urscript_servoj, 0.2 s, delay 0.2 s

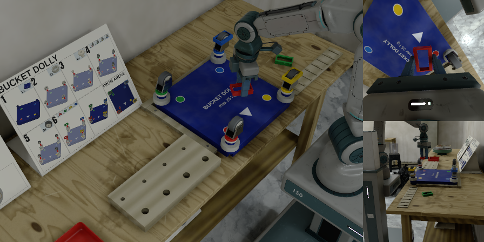R joints 40 0 -42 121 0 58 134, 110 -355 169, 0 -1 -100, 59 81 -1, 40. Torso joints 452. Base. Camera 1075 273 1200, -51 -47 -72, -68 73 1
servoj([0.6978, 0.0023, -0.7336, 2.1154, -0.0015, 1.0177, 2.3449])
rq_move(162)
set_torso([0.452])
set_base([0.000, 0.000, 0.0000])

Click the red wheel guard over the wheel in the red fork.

servoj([0.5948, -0.0737, -0.6281, 2.1560, -0.0494, 1.0410, 2.2520])
rq_move(195)
set_base([0.000, 0.000, -0.0005])
